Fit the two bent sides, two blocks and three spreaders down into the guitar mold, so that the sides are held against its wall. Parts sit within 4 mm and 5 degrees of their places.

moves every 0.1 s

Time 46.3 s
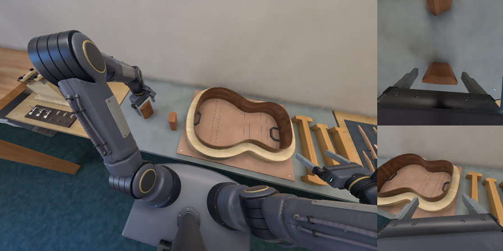C560 R617620287490558581599500512110e572527231 L436650364500600501447501415110e440538307 E513560

L500499499500500500460
L500499499500500500460
L500499499500500500460
L500499499500500500460
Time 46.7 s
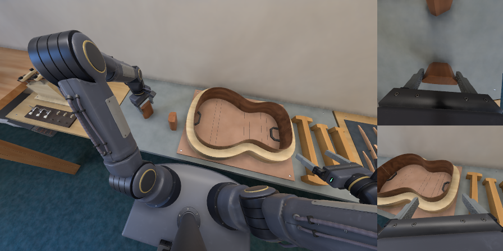C560 R617620287490558581599500512110e572527231 L436650364500600500447500415079e440538307 E513560

L499499499500500500490
L499497499500500500490
L499487499500500500490
L500473499
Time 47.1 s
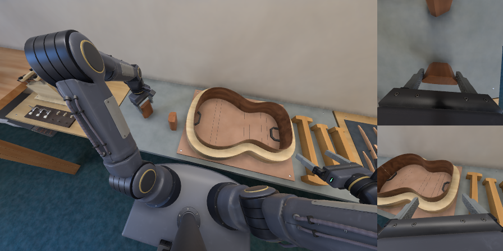C560 R617620286490558581599500512110e572527231 L436647364500600500447500415079e440537306 E513560

L500457499
L500447499
L500441499
L503444499
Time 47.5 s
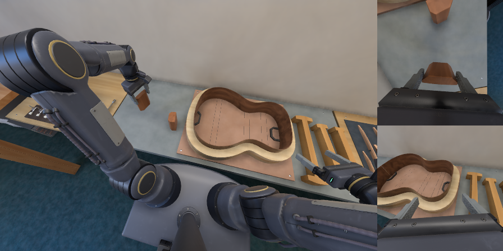C560 R617620287490558581599500512110e572527231 L436626364500600500447500415079e437532295 E513560

L516450498500498501500
L531462496499496501500
L546478494499495501500
L554491494498494502500
